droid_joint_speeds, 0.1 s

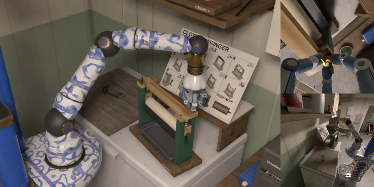R joints -2 40 -64 72 32 88 18, 476 -289 302, -4 -4 -100, 28 -96 2, 13, tips 0 -15 145, 13 7 145, -12 7 146. Torso joints 575. Base. Camera -419 -987 1121, 55 62 -56, 74 -67 -1

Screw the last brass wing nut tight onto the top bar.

[-0.01, 0.24, -0.29, -0.14, 0.29, 0.24, 1.36, 1.00, 0.000, 0.000, 0.000, 0.000, 0.000, 0.000, 0.000, 0.000, 0.000, 0.001, 0.000, 0.000, 0.00]
